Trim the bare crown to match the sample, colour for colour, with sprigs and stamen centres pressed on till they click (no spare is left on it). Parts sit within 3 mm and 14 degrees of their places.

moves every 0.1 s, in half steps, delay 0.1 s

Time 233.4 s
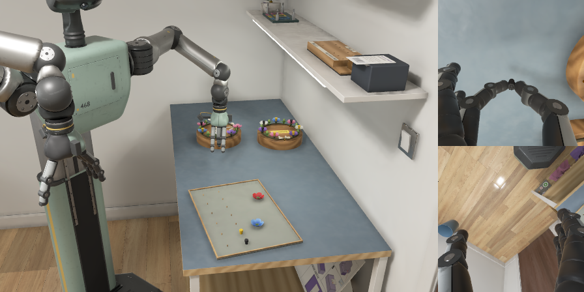C527 R411643471500600500561500580126t500425645i523574647m500574647r477574647e338551480 L501715680499600496509504599007t500514645i523421645m500489646r477422645e447610720

L485490602500498500500
L483490601500498500500
L484490599500498500500
L487498579500498500500
L489508557500498500500
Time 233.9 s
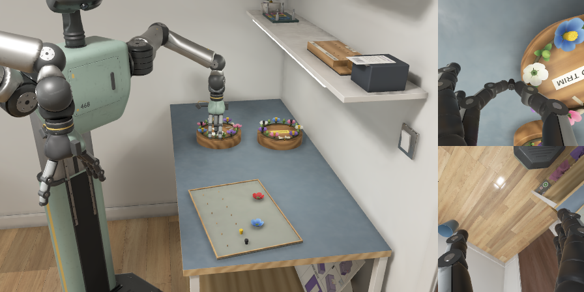C527 R411643471500600500561500580126t500425645i523574647m500574647r477574647e338551480 L498713708499600495508505600007t500514645i523421645m500489646r477422645e434607722

L494514531e495506503
L497514510e500514500
L498508499e499506502
hold
hold
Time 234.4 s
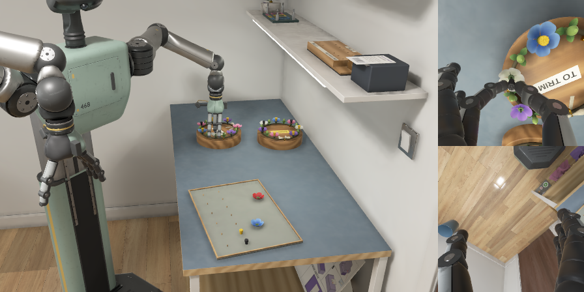C527 R411643471500600500561500580126t500425645i523574647m500574647r477574647e338551480 L497716716499600495507505600007t500514645i523421645m500489646r477422645e433608722

hold
hold
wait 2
L497498497
hold
hold
